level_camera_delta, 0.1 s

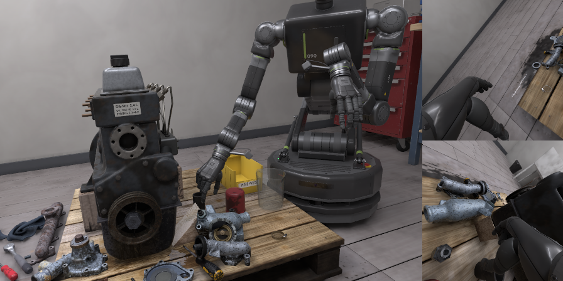R -31 451 957, -17 98 12, -58 0 -82, 39, tips 15 10 124, 15 84 126, 6 44 74, -10 40 66, -22 39 60. L 397 182 891, 0 100 6, 9 -6 99, 96, tips 15 12 123, 21 -106 124, 4 -106 125, -13 -107 122, -28 -104 102. Camera 703, -1 25 97, 100 5 0

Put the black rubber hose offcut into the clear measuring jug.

R494501509500500500501t500499501i500500500m500500501r500500500l500501500
